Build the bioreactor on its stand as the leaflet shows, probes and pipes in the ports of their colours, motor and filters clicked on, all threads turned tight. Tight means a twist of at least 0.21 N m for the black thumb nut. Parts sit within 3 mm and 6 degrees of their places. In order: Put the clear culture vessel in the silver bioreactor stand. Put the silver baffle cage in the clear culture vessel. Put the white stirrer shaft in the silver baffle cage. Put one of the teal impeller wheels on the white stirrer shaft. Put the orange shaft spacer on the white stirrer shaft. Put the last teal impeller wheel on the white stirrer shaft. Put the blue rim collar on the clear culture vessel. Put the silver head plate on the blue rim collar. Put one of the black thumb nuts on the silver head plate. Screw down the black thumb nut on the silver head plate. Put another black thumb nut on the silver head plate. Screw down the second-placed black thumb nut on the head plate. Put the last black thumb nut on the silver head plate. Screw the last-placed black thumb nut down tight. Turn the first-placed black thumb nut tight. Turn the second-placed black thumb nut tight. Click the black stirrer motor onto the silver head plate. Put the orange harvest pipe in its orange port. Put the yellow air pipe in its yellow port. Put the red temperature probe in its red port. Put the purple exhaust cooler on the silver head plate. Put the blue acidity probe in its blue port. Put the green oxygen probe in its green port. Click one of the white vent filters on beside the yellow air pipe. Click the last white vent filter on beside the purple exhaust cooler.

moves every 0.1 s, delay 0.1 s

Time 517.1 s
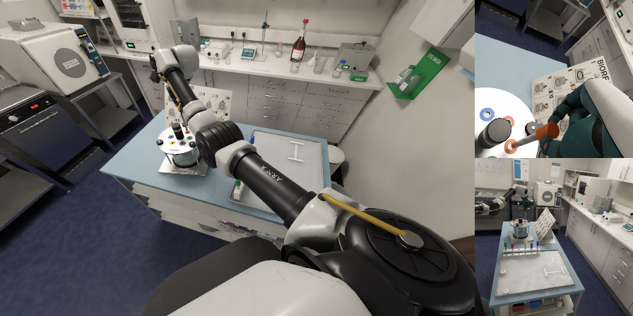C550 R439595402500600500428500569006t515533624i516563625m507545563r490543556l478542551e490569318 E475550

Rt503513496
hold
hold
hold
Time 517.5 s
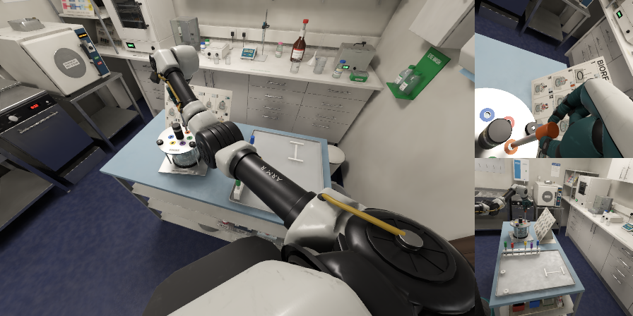C550 R439594402500600500428500569006t516533624i516563625m507545563r490543556l478542551e490569318 E475550

R501498497
hold
hold
R499498498
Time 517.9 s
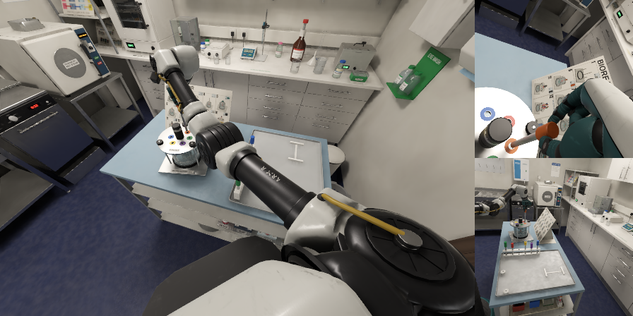C550 R439595402500600500428500569006t516533624i516563625m507545563r490543556l478542551e490570318 E475550

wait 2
R499499498
R499501497501500499500
R499503497502500499500
R499503497
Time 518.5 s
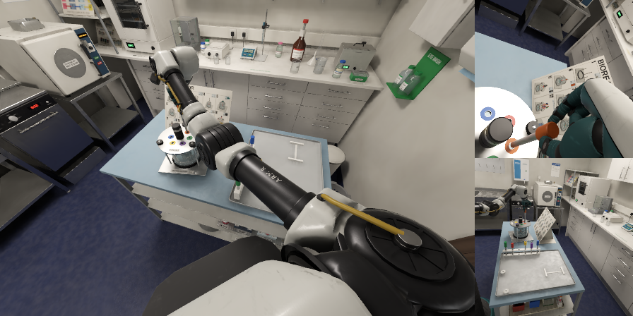C550 R439595401500600501428500569006t516533624i516563625m507545563r490543556l478542551e490570317 E475550

R499503498
R500503498
R500504498
R500503498
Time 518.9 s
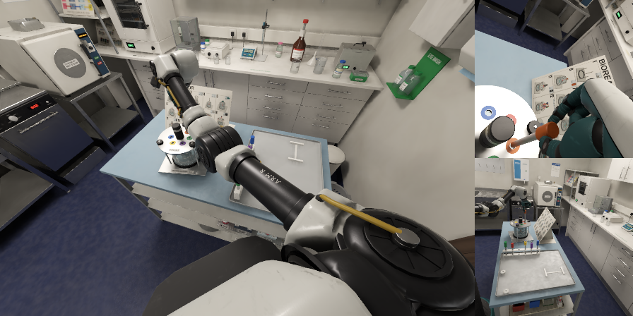C550 R439597401500600502428499569006t516533624i516563625m507545563r490543556l478542551e490572317 E475550

R500503498
R500503498
R499502498
hold
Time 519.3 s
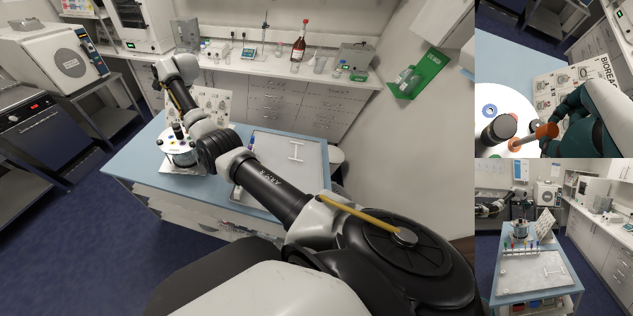C550 R439599401500600502428499569006t516533624i516563625m507545563r490543556l478542551e490574316 E475550

hold
R500498498
hold
Rt501513496
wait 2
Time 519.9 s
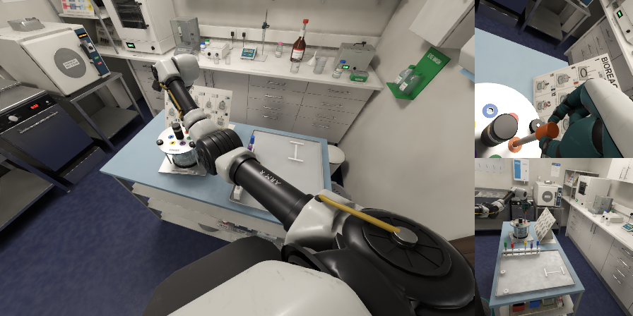C550 R439600401500600502428499569006t516533624i516563625m507545563r490543556l478542551e490574316 E475550

R500503498
R500509498
R500515498
R500519499
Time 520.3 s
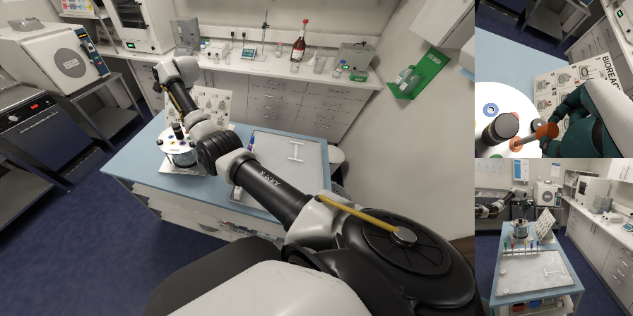C550 R439602401500600502428499569006t516533624i516563625m507545563r490543556l478542551e490575316 E475550

R500523499
R499524498500500501500
R499524498
R500521498
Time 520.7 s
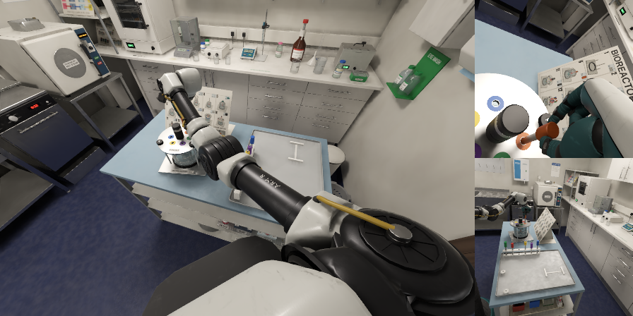C550 R439611401500600501428499569006t516533624i516563625m507545563r490543556l478542551e491579315 E475550

R500519498
R499515498500500500500
R500513498
R500511498
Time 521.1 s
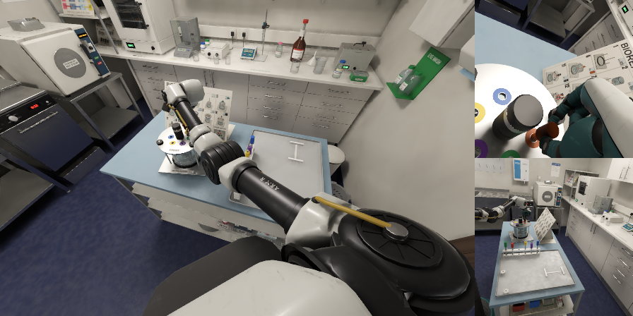C550 R439620401500600501428499569006t516533624i516563625m507545563r490543556l478542551e492582314 E475550

R500508498
R499505499
R499502499500500500500
hold
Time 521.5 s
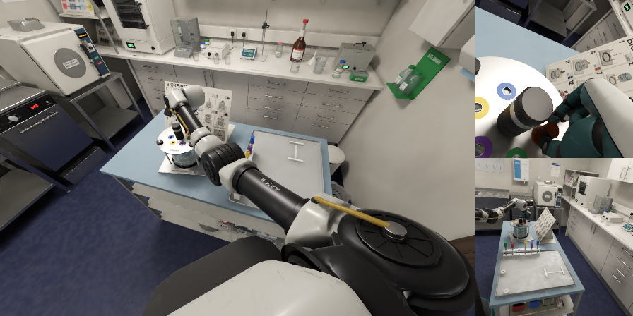C550 R439624401500600501428499569006t516533624i516563625m507545563r490543556l478542551e492583314 E475550

hold
Rt500510497i501490497
Rt500503499i500497499
R500498498t500499500i500501500
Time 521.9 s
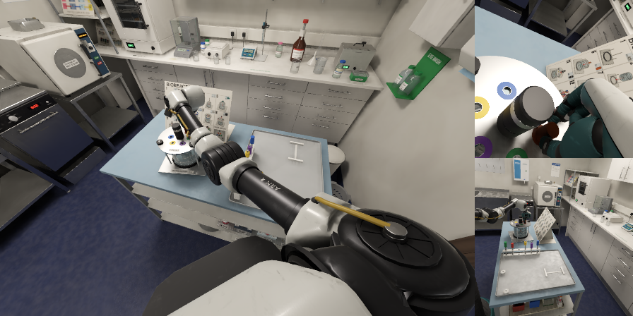C550 R439624402500600501428499569006t516533624i516563625m507545563r490543556l478542551e492583314 E475550

Rt500497500i500503500
Rt500497500i500503500
hold
Rt500496500i500500501m500499503r500499502l500499502
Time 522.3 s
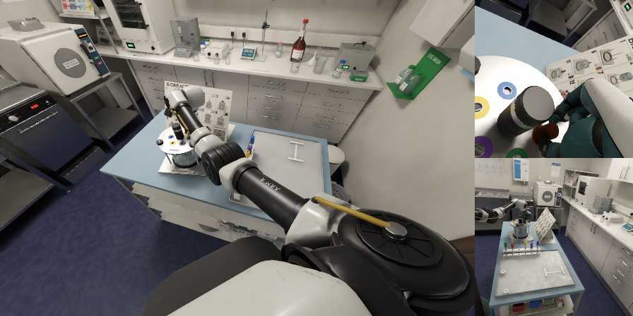C550 R439624401500600501428499569010t515530624i515566625m507545563r490543556l478542551e492583314 E475550

Rm500500506r500499503
Ri499500500m500500506r500498507l501498506
Ri500500499m500500504l500499503
Rl501498504
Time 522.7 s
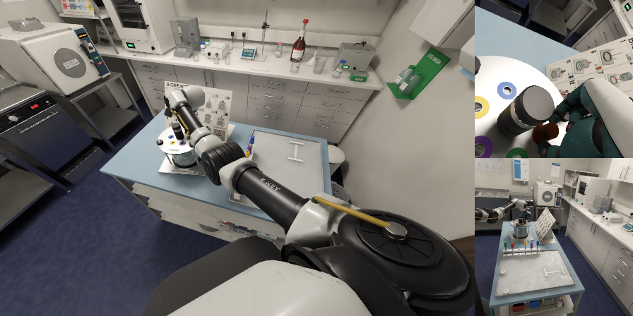C550 R439624402500600501428499569014t515527624i515567626m507544568r490541559l478541554e492583314 E475550

Ri500501500m500500502r500500502l501499503
Rm500500502r500500502
Rm500500502r500500502l500500502
R500492498t500496500i500503500m500500502r500500502
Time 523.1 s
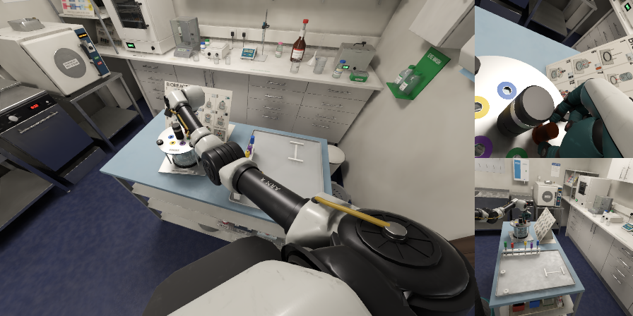C550 R439624402500600501428499569015t515526624i515568625m507544571r490540564l479539559e492583314 E475550

R500480498i500503500m500500502
R507473495501499500500
R521474490501498499500m500500501
R536484484501497498500
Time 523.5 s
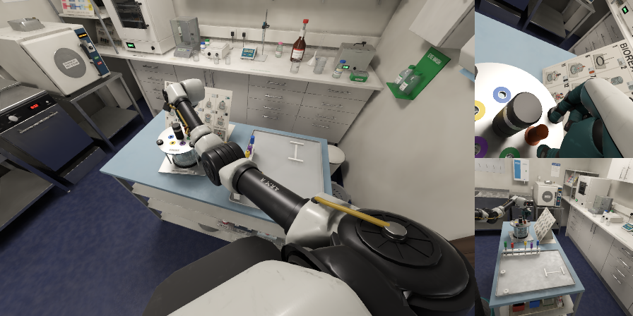C550 R441617401500600502427499568020t515523624i515571625m507544573r490540566l479539559e492583314 E475550

R547494480502496497500
R554505478503496496500
R558510476503495496500
R560512475503495496500
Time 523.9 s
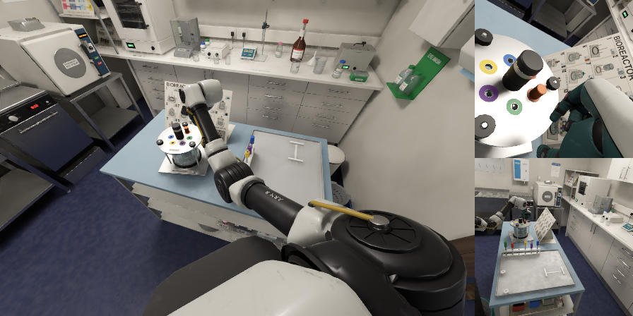C550 R460616394503600506424499565020t515523624i515571625m507544574r490540566l479539559e499598309 E475550

R561513475503495496500
R560512475503495496500
R558511476503495497500
R555511477503495497500
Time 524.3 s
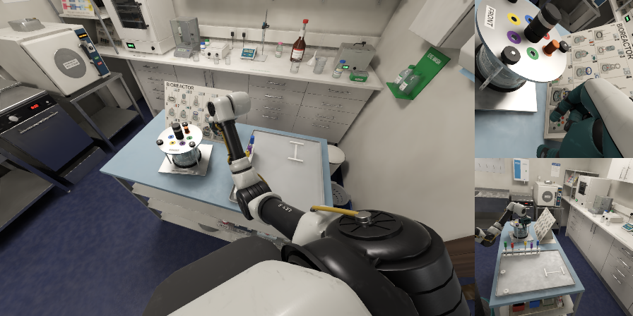C550 R484621384507599511419499559020t515523624i515571625m507544574r490540566l479539559e514614303 E475550

R549510480502496497500
R543509482502496497500
R536506485502497498500
R528505487502497499500
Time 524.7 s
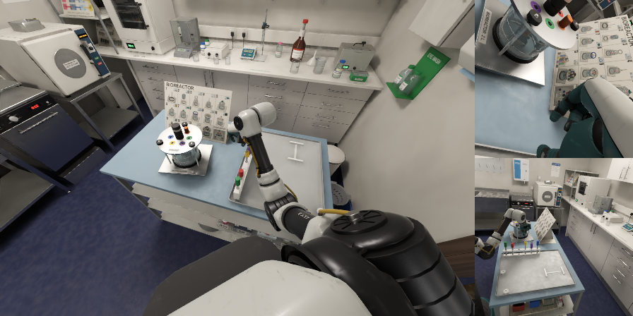C550 R503625377510598516416500554020t515523624i515571625m507544574r490540566l479539559e536623298 E475550

R521503490501498499500
R515502493
R507500496
hold
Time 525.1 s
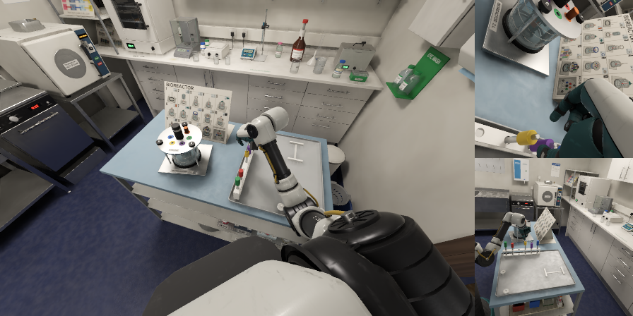C550 R512627374511598518415500552020t515523624i515571625m507544574r490540566l479539559e551624294 E475550

R499499499
hold
hold
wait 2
R499498500
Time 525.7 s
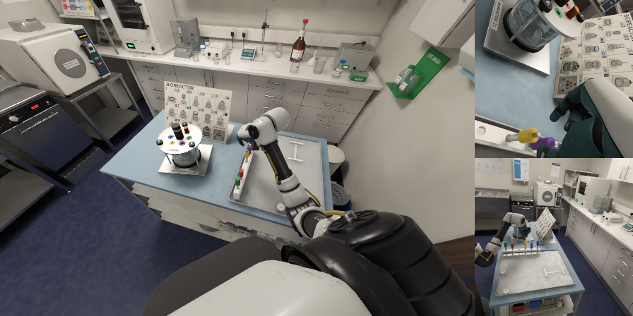C550 R512627374510598517415500552020t515523624i515571625m507544574r490540566l479539559e553624294 E475550

hold
hold
hold
R500501499501496500500
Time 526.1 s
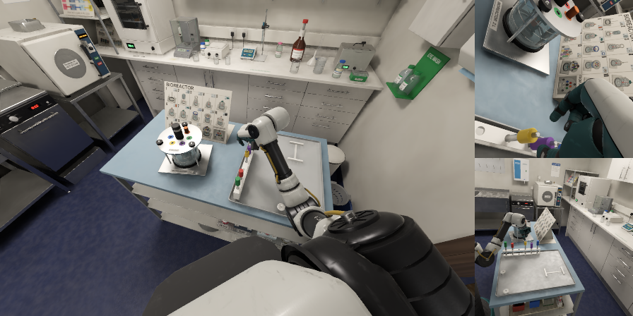C550 R512627374511598517415500552020t515523624i515571625m507544574r490540566l479539559e552623294 E475550

R500503500501493500500
R501508500500493499500
R500512500500494499500
R499515499500496500500
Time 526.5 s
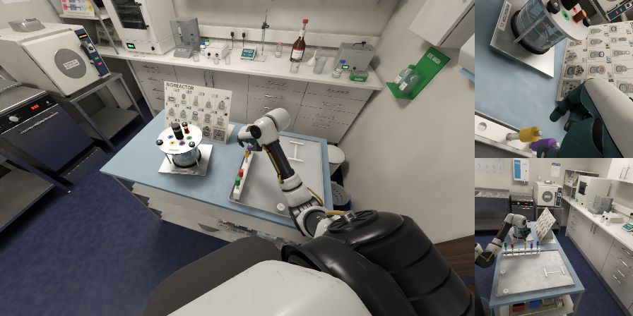C550 R512630374510598519411500545020t515523624i515571625m507544574r490540566l479539559e555623294 E475550

R499515499
R499513499
R499511499
R499508499
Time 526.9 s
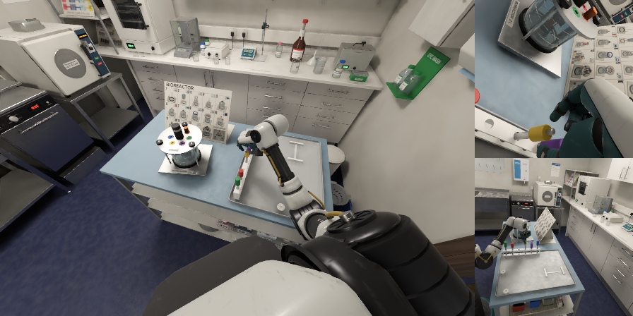C550 R512636374509598519410500543020t515523624i515571625m507544574r490540566l479539559e555624292 E475550

R499506499
hold
hold
hold
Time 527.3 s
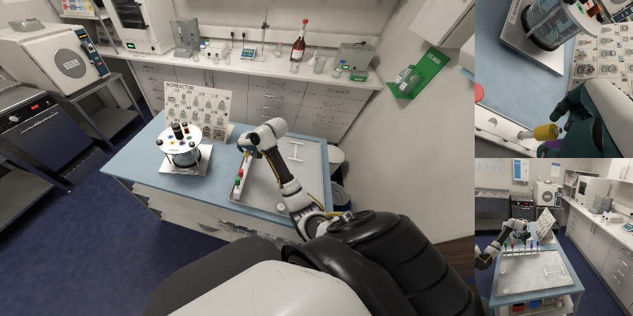C550 R512639375509598519410500543020t515523624i515571625m507544574r490540566l479539559e555625291 E475550

Rt500505500i500495500
hold
Ri500495500
Rt500504500i500495500
Ri500495500
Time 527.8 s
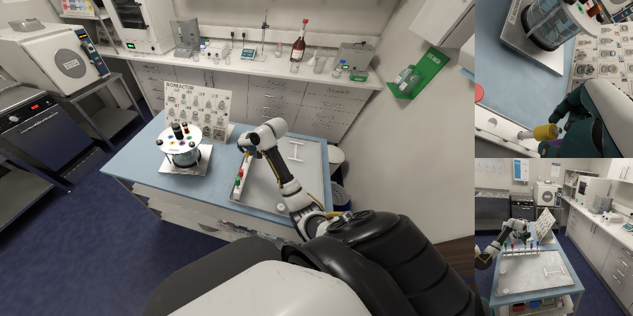C550 R512638375509598519410500543012t515527624i515566625m507544574r490540566l479539559e555625291 E475550

Rt500503500i500495500
Rt500504500i501494500
Rt500502499i500496499
Rt500508498i501492497m500500498r500500498l500500498
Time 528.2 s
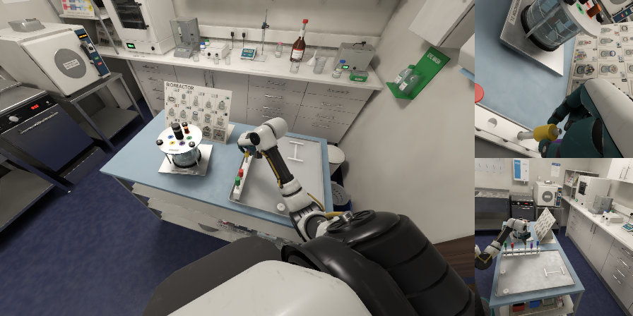C550 R512638375509598519410500543008t515529625i515562626m507544574r490540566l479539559e555625291 E475550

R500499499t501514496i502487495m500500497r500500497l501500497
Rm500500497
Rt502515496i502487496m500500497r500500497l501501497
Rm500500497r500500497
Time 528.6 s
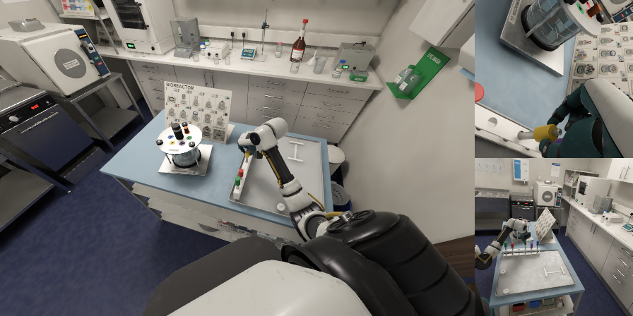C550 R512639375509598519410500543007t515530624i516560625m507544571r491540563l479539557e555625290 E475550

Rm500500497l500500498
Rm500500497r500500497l500500498
R499497499
R499487499m500500497r499501497l500501498
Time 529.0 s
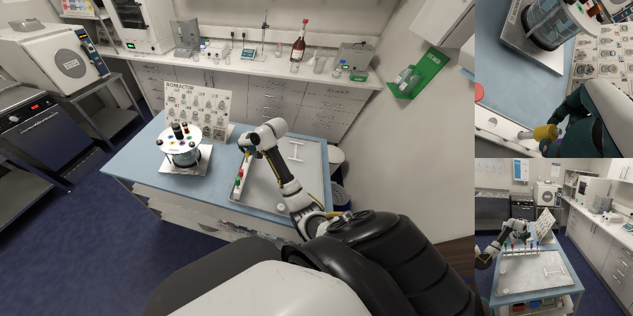C550 R512638375509598519410500543007t515530624i515561625m507544567r491540560l479540554e556625291 E475550

R499474499
R499459499m500500497l500501498
R498450498500499500500
R493443493500493500500m500501498r500501499l500501499
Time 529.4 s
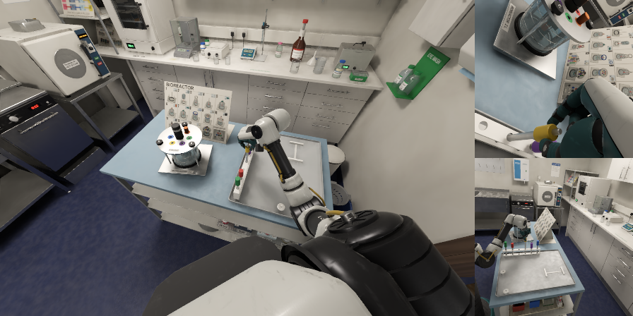C550 R512627374509598519410500543007t515531624i515561625m507544564r490541557l479541552e556623294 E475550

R485442490500488500500
R468451494500487499500
R451464501500489500500r500502499
R440472506500490500500
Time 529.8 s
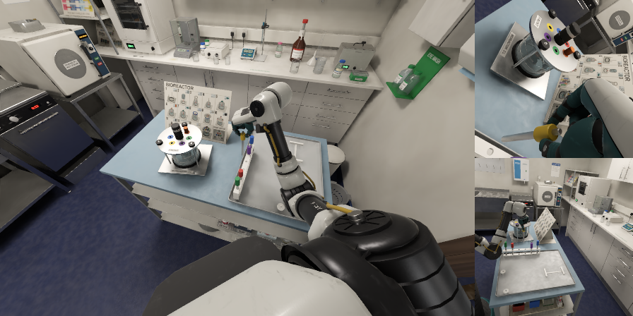C550 R503607372506598521405500530007t515531624i515561625m507545563r490542556l478542551e548616306 E475550

R438475507500491499500
R438476508500491499500
R440478507500491500500
R441480507500489500500
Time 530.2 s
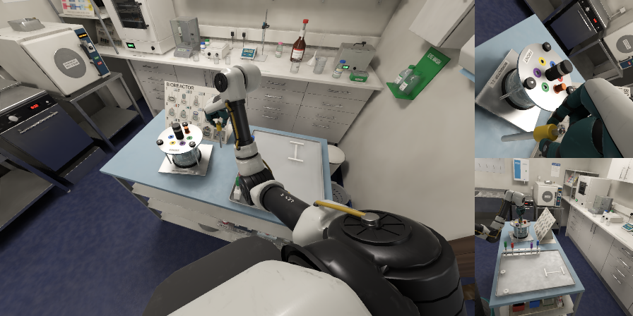C550 R480598376504598520401501517007t515531624i515561625m507545563r490543556l478542551e516607311 E475550

R439481507500488500500
R440484506501487500500
R444487505501487501500
R448490505501488501500
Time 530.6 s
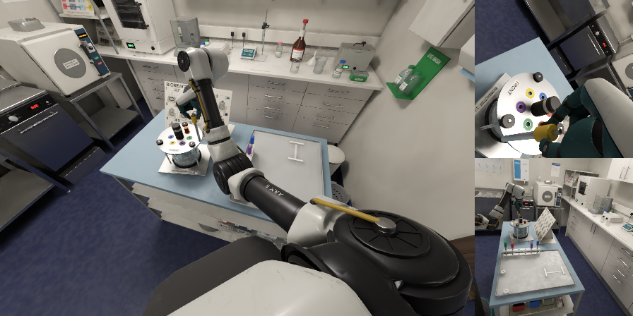C550 R456591379501598520400501500007t515531624i515561625m507545563r490543556l478542551e498593313 E475550

R452492505501488501500
R457495504501488501500
R461497504501488501500
R466501503500490501500
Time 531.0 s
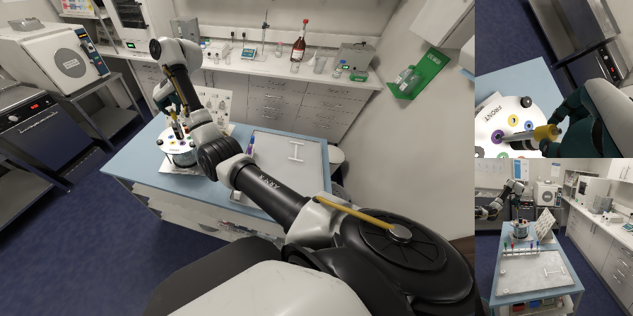C550 R437589381497598520402501483007t515531624i515561625m507545563r490543556l478542551e490579315 E475550

R471505503500492501500
R480510501500494501500
R489513500501497501500
R495514499
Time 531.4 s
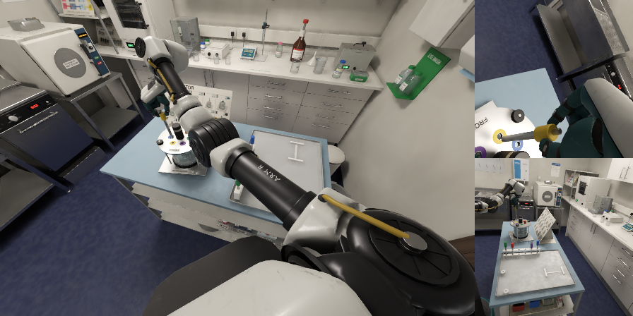C550 R427592383495598520404501472007t515531624i515561625m507545563r490543556l478542551e487566316 E475550

R498511499
R500506499500500500500
hold
hold
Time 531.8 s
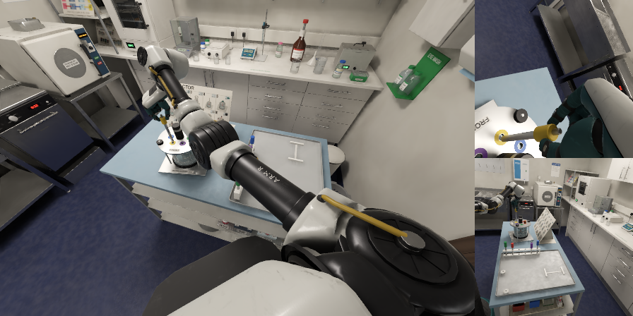C550 R426596383495598520404501472007t515531624i515561625m507545563r490543556l478542551e487567316 E475550

hold
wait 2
R500498497
Rt503514496
hold
